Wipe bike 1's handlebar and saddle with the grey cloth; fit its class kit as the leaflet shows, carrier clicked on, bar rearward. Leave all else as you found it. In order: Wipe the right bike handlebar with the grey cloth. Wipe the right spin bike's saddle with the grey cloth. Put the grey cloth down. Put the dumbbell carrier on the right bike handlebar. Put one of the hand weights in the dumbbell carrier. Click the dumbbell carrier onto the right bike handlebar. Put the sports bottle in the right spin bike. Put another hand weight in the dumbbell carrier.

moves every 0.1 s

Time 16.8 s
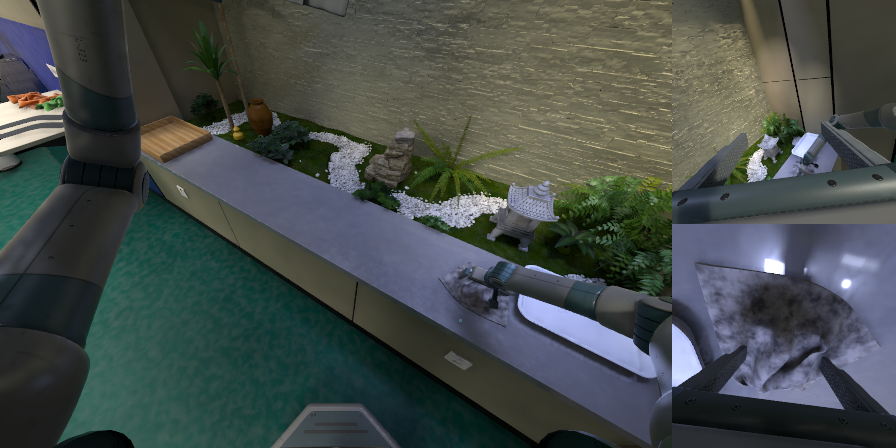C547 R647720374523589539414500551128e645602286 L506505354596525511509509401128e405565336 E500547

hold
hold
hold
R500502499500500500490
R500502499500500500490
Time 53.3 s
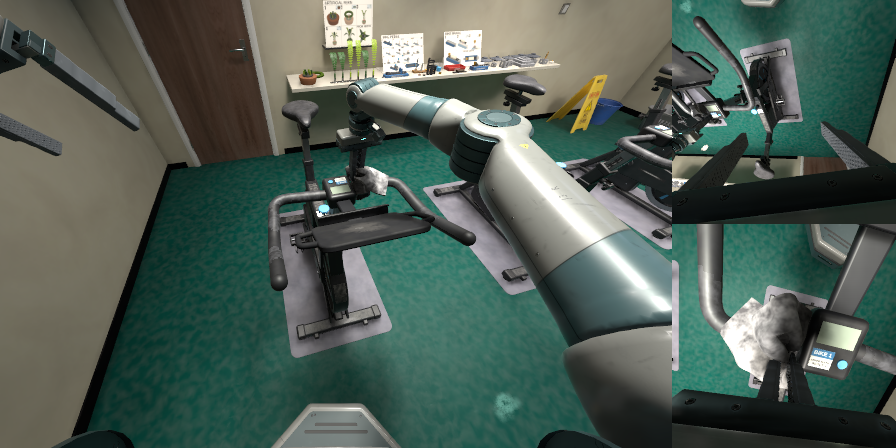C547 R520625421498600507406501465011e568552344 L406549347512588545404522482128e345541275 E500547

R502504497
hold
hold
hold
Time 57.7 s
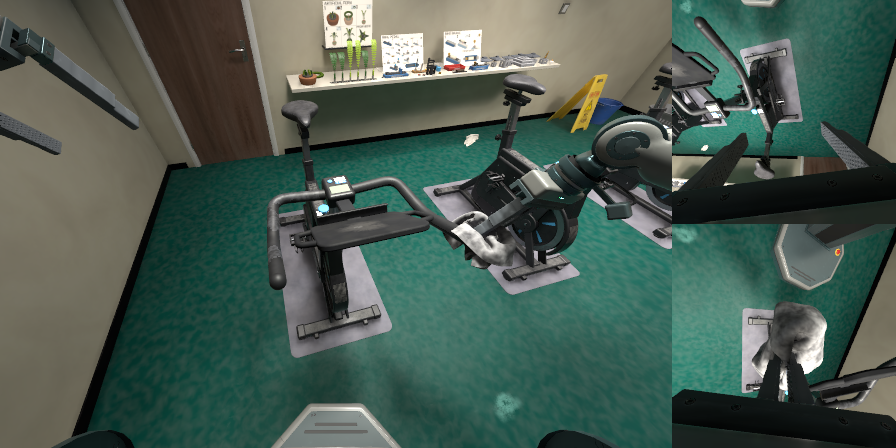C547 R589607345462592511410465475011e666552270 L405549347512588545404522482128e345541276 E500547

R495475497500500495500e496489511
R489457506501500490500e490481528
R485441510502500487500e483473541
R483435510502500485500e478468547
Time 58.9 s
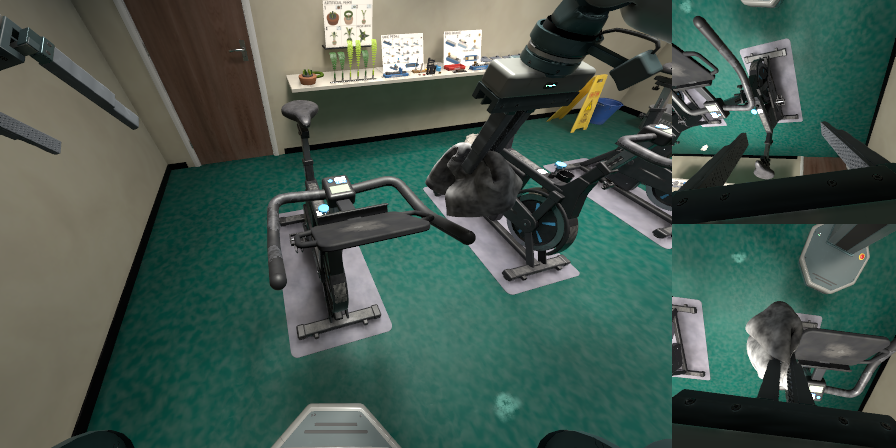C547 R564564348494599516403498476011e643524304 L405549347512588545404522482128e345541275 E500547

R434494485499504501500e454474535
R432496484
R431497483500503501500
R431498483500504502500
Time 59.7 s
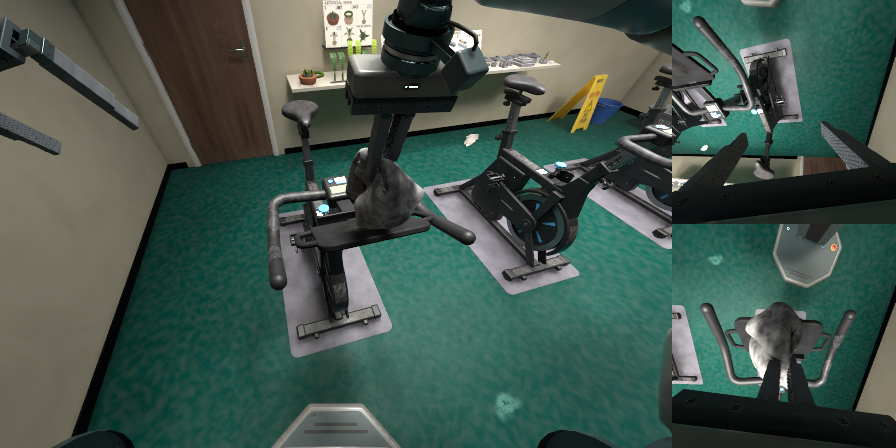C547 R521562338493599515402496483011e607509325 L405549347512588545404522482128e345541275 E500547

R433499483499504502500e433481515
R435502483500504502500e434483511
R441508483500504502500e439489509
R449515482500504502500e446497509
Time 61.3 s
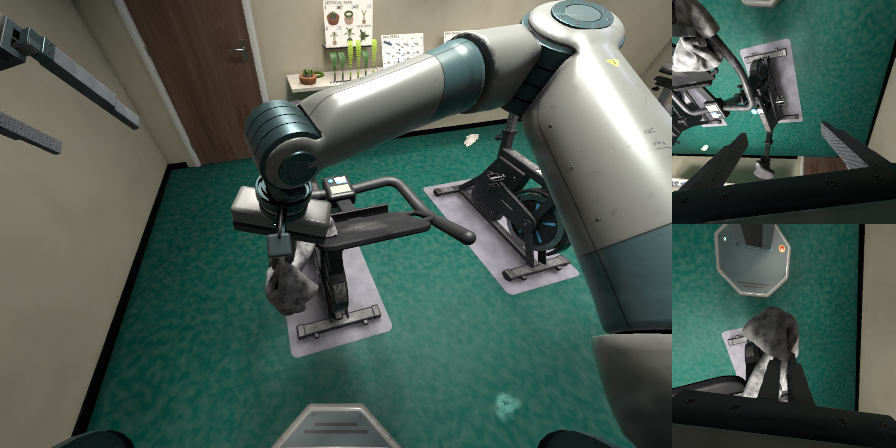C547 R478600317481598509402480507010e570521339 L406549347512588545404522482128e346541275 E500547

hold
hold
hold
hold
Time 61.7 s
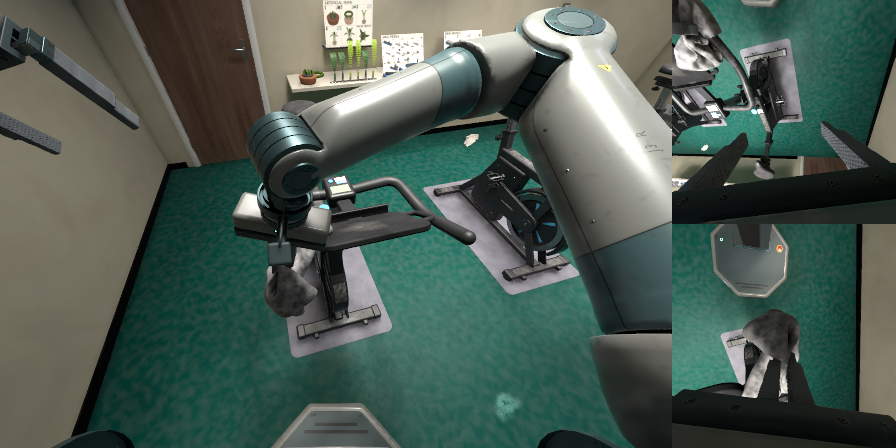C547 R478601316480598509402480508010e569522340 L406549347512588545404522482128e346541275 E500547

hold
R497507513
R493515528
R489521541
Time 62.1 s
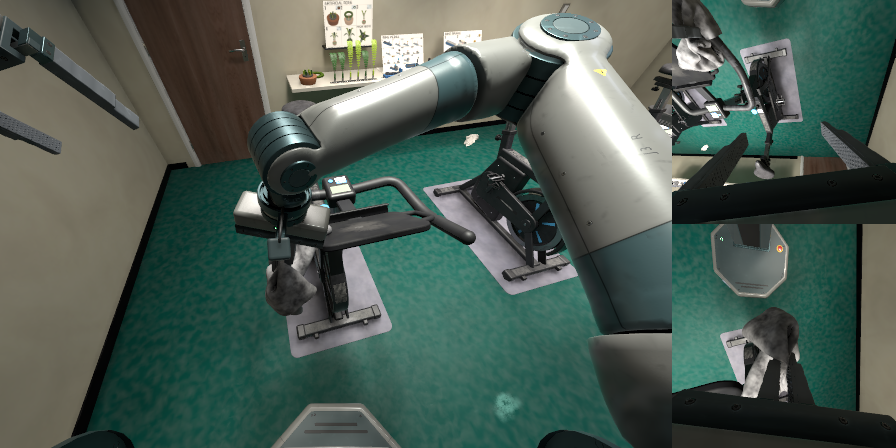C547 R477602318481598508402480508011e570524341 L406549347512588545404522482128e346541276 E500547

R487525547
R486527547
R485525546
R486525545504499501500
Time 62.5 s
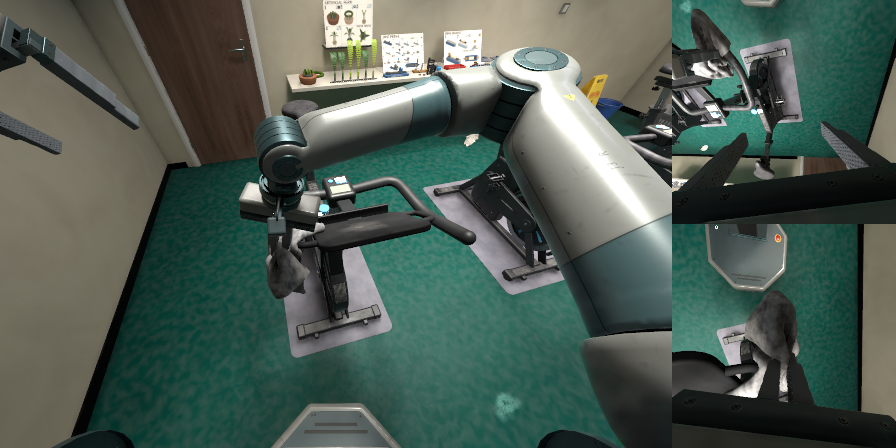C547 R472611334480598507402480508010e569533342 L406549347512589545404522482128e346541275 E500547

R487525546507496501500
R489525547509494501500e487515502
R491525549511492501500e490514502
R497521550512491501500e496513502
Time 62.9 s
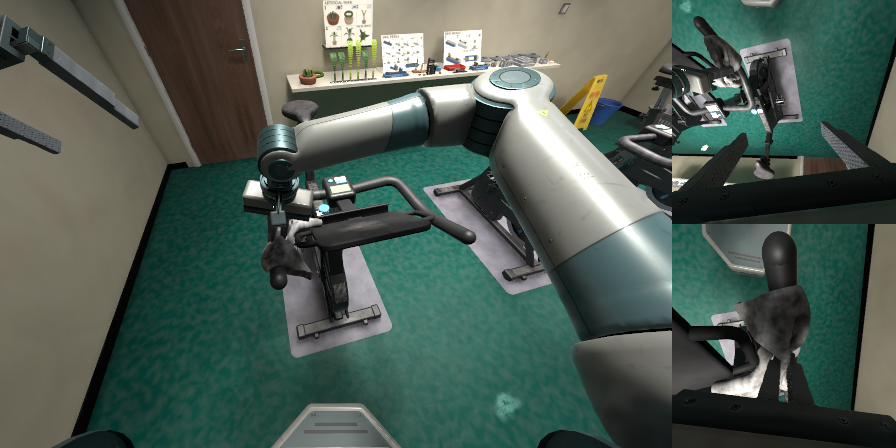C547 R468619350480597513402479500010e565538343 L406549347512588545404522482128e346541276 E500547

R503517550512491500500
R505512549512491500500
R502507547511491500500
R498502546510492499500
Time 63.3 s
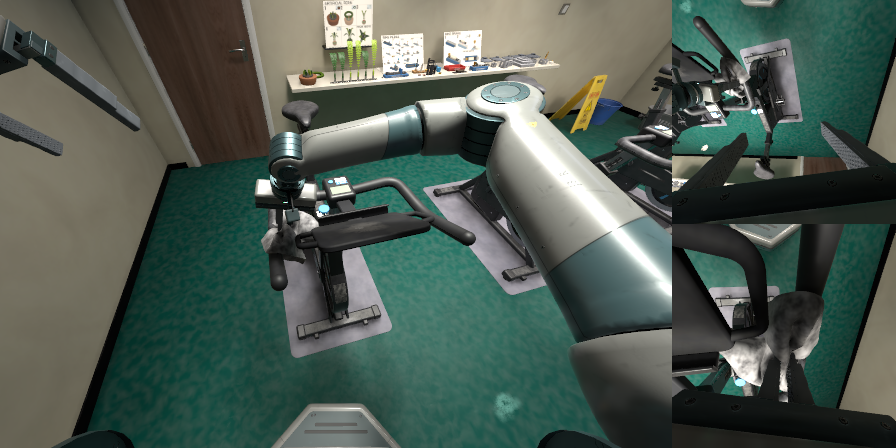C547 R468625366478595523403480488010e566543344 L406550347512588545404522482128e345541275 E500547

R495500544508493498500
R494500542507495497500
R494499541506496495500e476500499
R496500538506496494500
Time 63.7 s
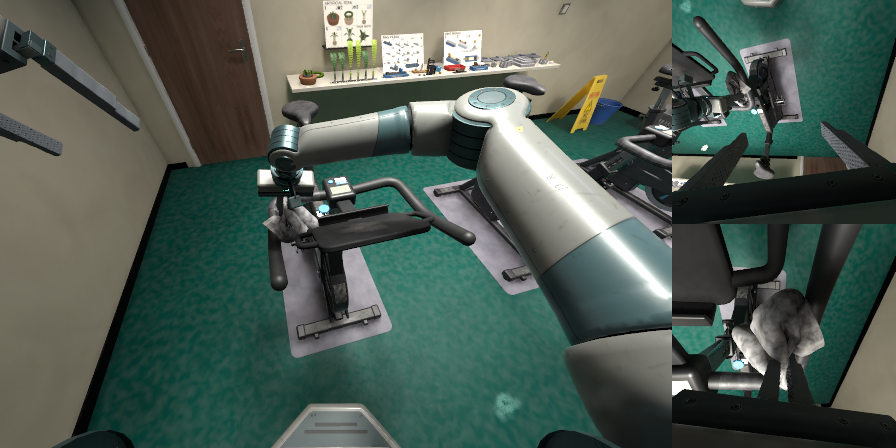C547 R466625381480594529403485480010e561544344 L406549347512588545404522482128e345541275 E500547

R498500534506496493500
R506502527506495491500
R516503522506496491500
R527503517504497492500
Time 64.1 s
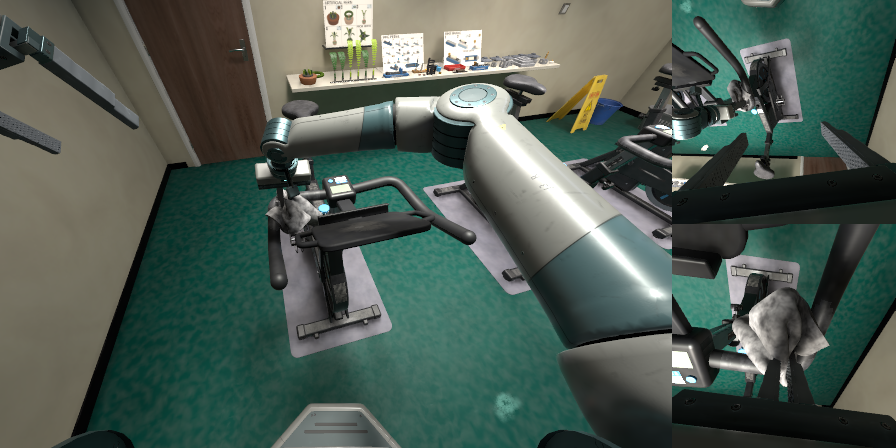C547 R466625391486593533403494475011e556543343 L406549347512588545404522482128e346541276 E500547

R538502515502499495500
R544502514500500497500e527497501
R548502514
R550502514499501498500
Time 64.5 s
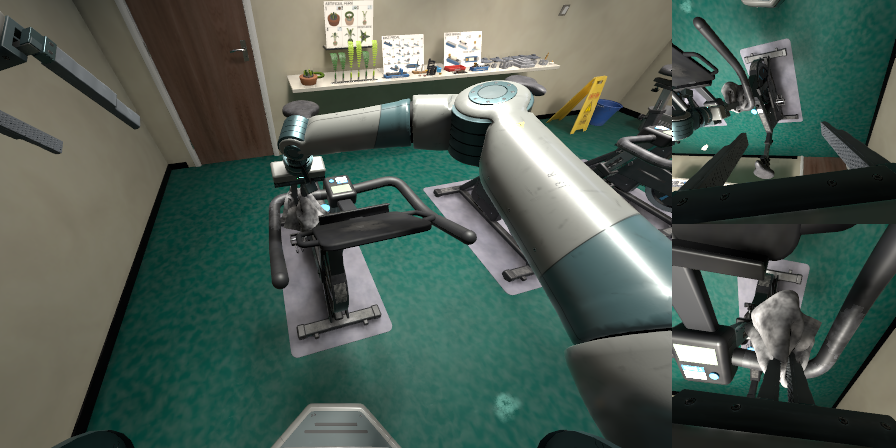C547 R477625394488594533404497472011e564542344 L406549348512588545404522482128e346541277 E500547

R549502514
R538503512
R525502509
R515492505
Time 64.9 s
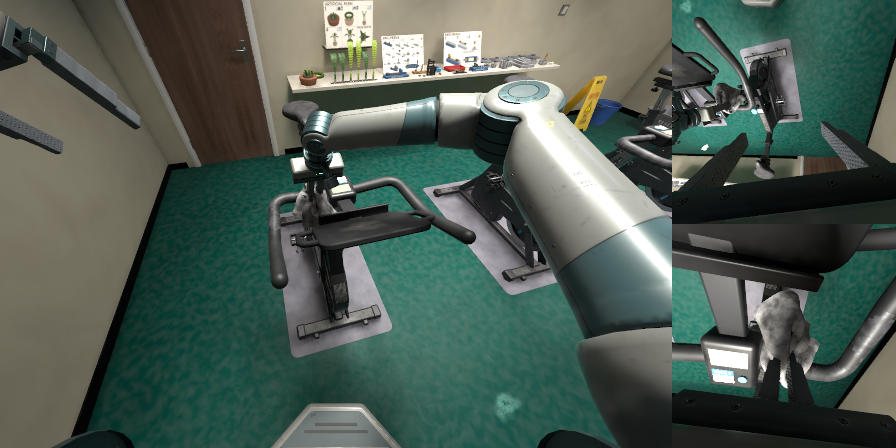C547 R487625397487594532404496472011e573542344 L406549348512588545404522482128e346541277 E500547

R511481504500502497500
R506478511497502497500
R499483519493501497500
R494489528491500497500
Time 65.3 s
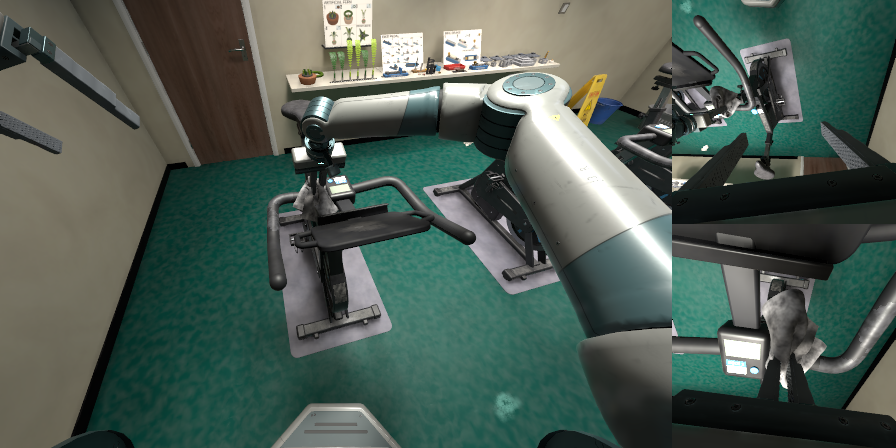C547 R489620399491595529404498474010e571539343 L406549347512589545404522482128e345541275 E500547

R492494533490500496500
R492497534491499496500
R494501531492499496500
R498511519495500497500e454515497
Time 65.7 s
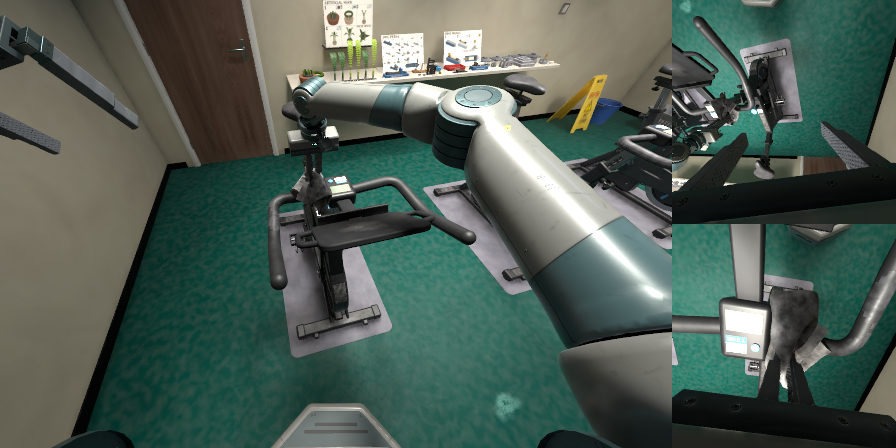C547 R486618411494599516404499473010e555544343 L406549347512588545404522482128e346541275 E500547

R501522505
R503520497500500499500
R503513496
R503508497
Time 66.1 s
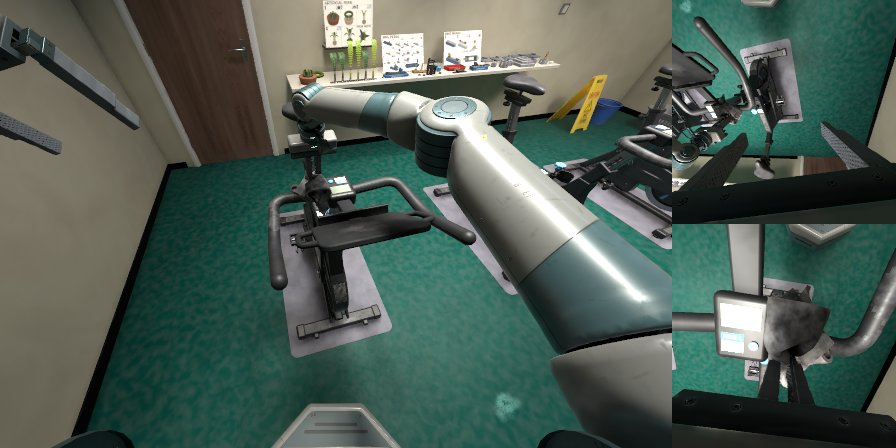C547 R486623412496599514404499473011e550547343 L406549347512588545404522482128e346541276 E500547

hold
hold
hold
R488507495501498501500
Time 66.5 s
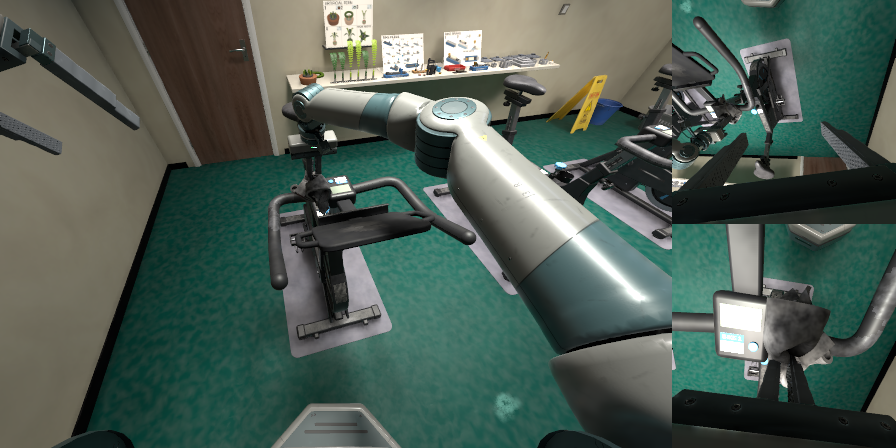C547 R486623412496599514404499473011e550547343 L406549347512588545404522482128e346541276 E500547

R474507493502497502500
R460507491503496502500
R453506489503495503500
R450505486503495503500
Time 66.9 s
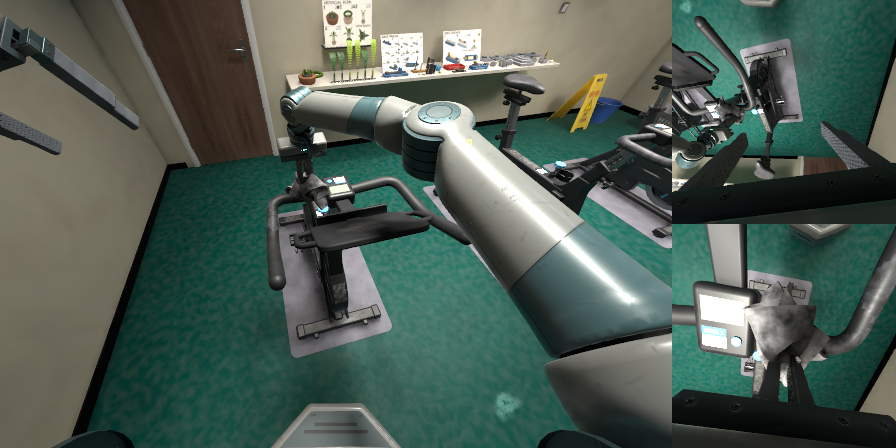C547 R477624411494598517405499470011e543549342 L405549347512588545404522482128e345541275 E500547

R450504483503495504500e469505493
R451503480504497503500
R452503478505499502500
R453504474505500500500
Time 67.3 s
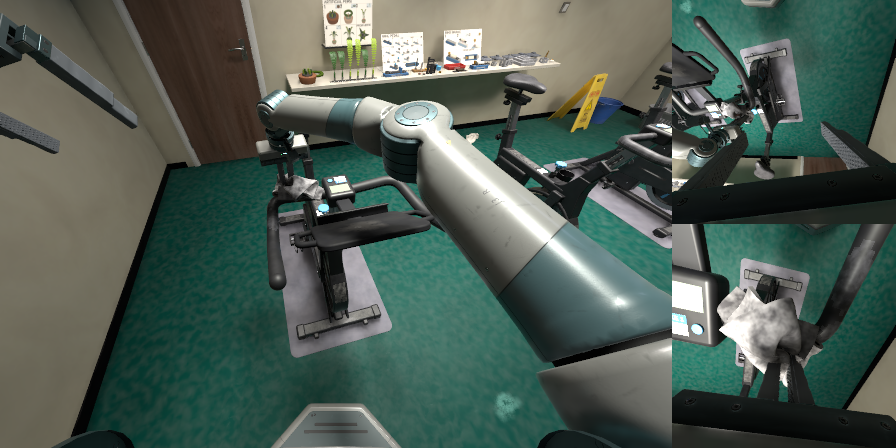C547 R463624408492597523406500467011e534548339 L405548347512588545404522482128e345541275 E500547

R454505469505501500500
R458506463505501500500
R465507458504501500500
R478507455504501499500
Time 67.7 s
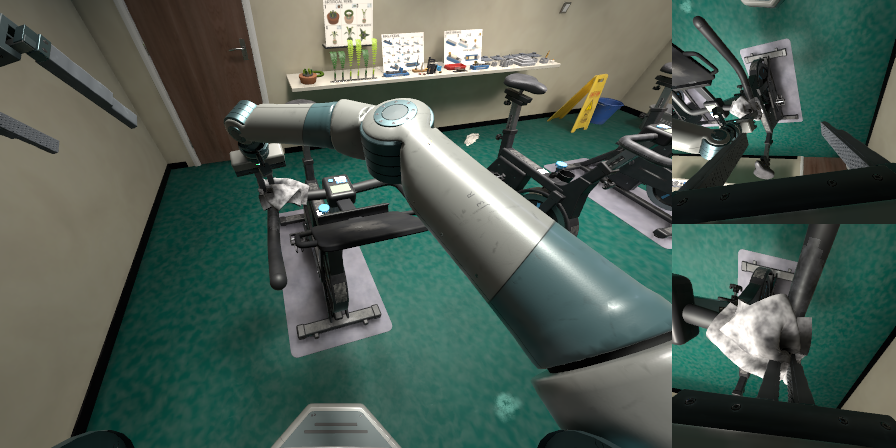C547 R451624400494595530405505468011e528546337 L406548347512588545404522482128e346541275 E500547

R489505453504501499500e500488500
R500503454506501498500e505484501
R507502456508501498500e505481501
R510502456509501497500e503481499
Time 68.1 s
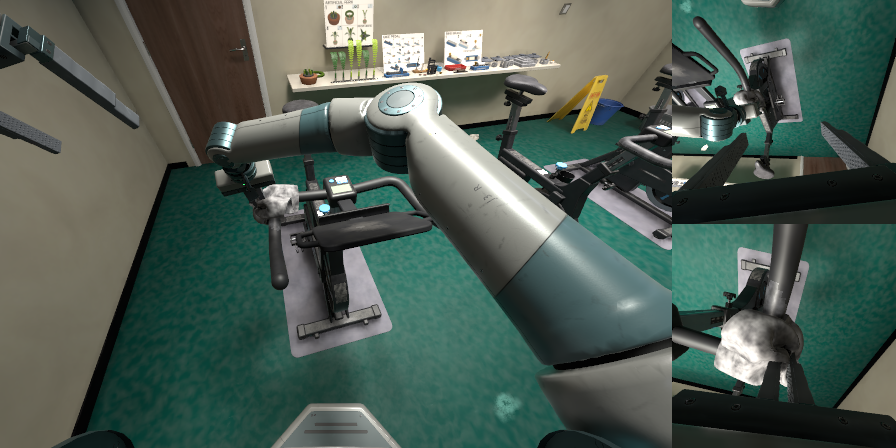C547 R448625386496593537405508469010e530541337 L406549347512588545404522482128e346541276 E500547

R510501456510502497500e498482497
R510501455508502496500e496486496
R510502454e494489496
R511502452500501496500e493491496
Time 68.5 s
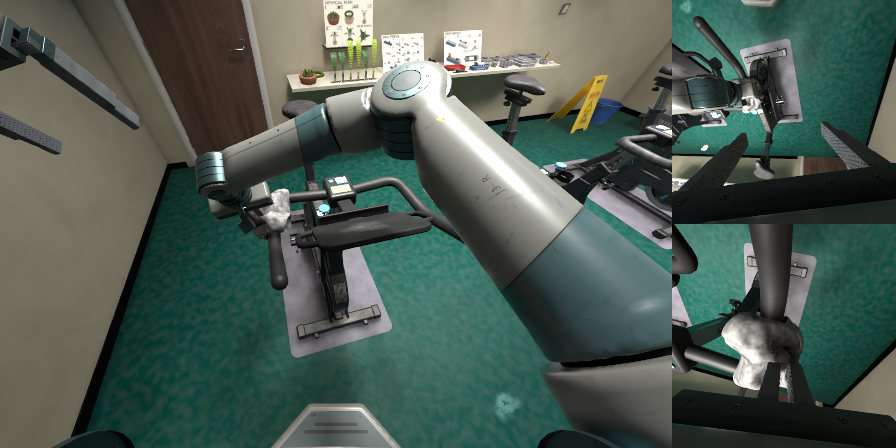C547 R450626372498588547405513472010e531535337 L406549347512588545404522482128e346541275 E500547

R513503449497502496500e494491496
R515501446495502495500
R516499443494502495500
R518493443493503495500
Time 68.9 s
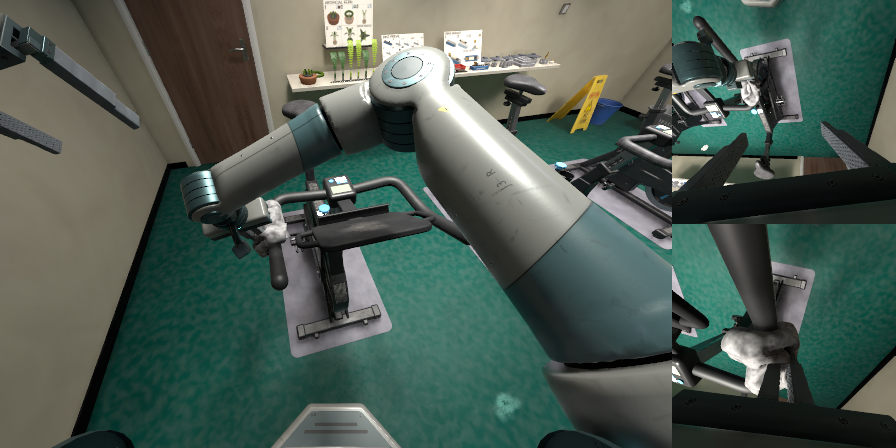C547 R453626356502590544405515472010e530531336 L406549347512588545404522482128e346541275 E500547

R520487443493503495500
R521481445493503495500e497484495
R521477446494502495500e497481494
R521475448495502495500e497479493
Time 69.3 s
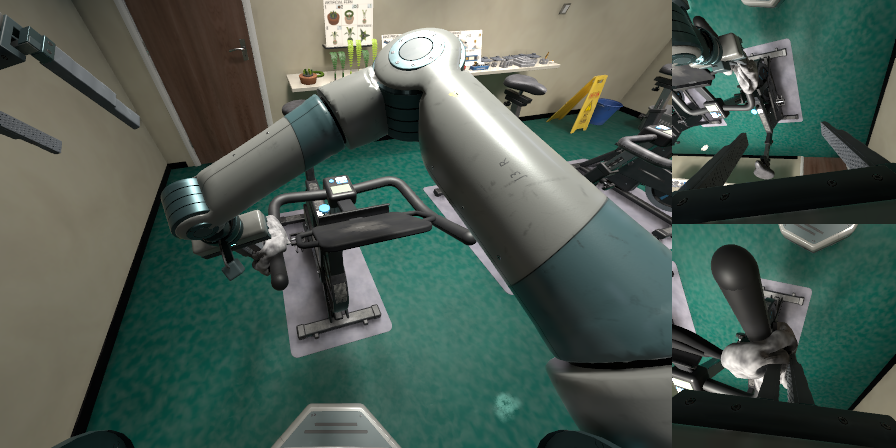C547 R458621339505593537405517473010e531526334 L406549347512588545404522482128e346541275 E500547

R520474448e497480493
R519474449e496479492
R519473449e495478491
R518473450e494478490
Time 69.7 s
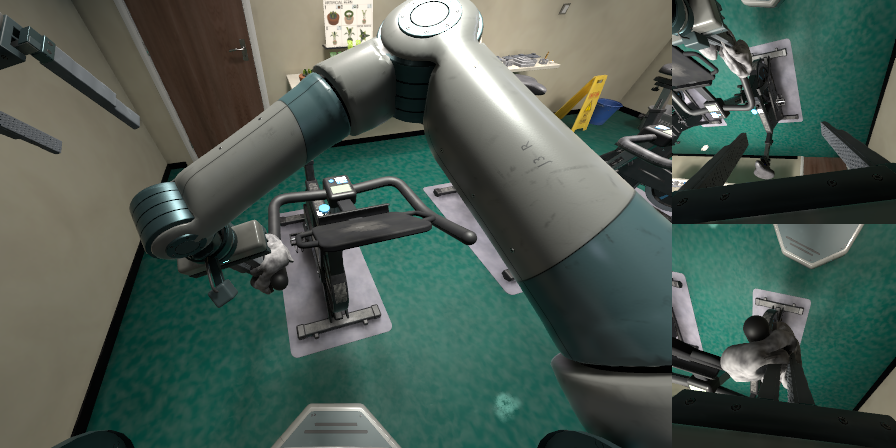C547 R463613323507593535405518473010e530518332 L406549347512588545404522482128e346541276 E500547

R517474453e494479490
R513482466
R508486480
R503474488
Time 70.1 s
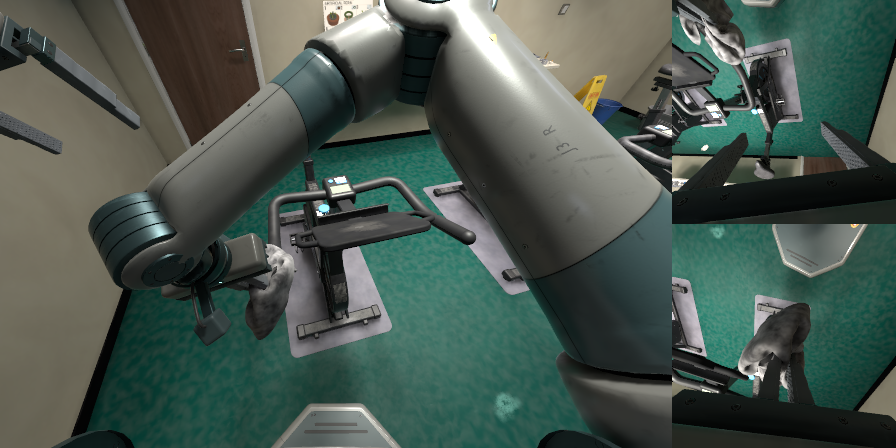C547 R467606311508593535405518473010e529513330 L406549347512588545404522482128e346541276 E500547

R502457490
R506444492
R513443496500499500500
R525449506501498502500
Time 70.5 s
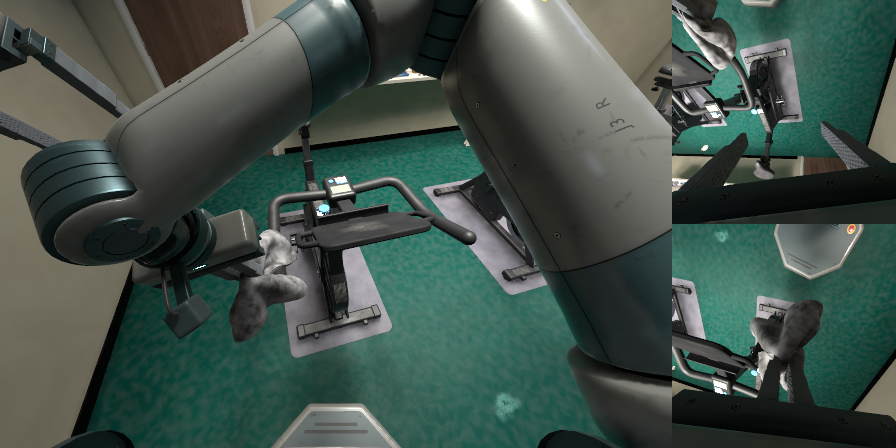C547 R469591309508594534405518473010e533504327 L406549347512588545404522482128e346541276 E500547

R535456516501497504500
R544463525502497505500
R548466529502496505500
R550468530502496505500
